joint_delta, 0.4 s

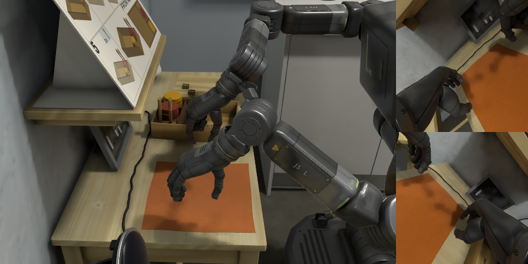R joints 102 -4 -94 76 -125 77 -105, 563 146 91, 3 -4 -100, 98 19 2, 16, tips 15 25 125, 15 69 126, 7 43 74, -10 40 66, -22 39 59. L joints 50 50 -19 102 53 -84 14, 566 343 88, 1 -1 -100, -99 16 -1, 55, tips 15 -12 124, 21 -82 125, 4 -82 125, -12 -83 122, -27 -85 109. Torso joints 173. Base. Camera 542 985 641, 3 -85 -53, -100 -4 0

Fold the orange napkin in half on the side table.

R474486529475488521515499t500499500i500500500m500500500r500500500l500500500 L503503499497500491502500t500500500i500499500m500500500r500500500
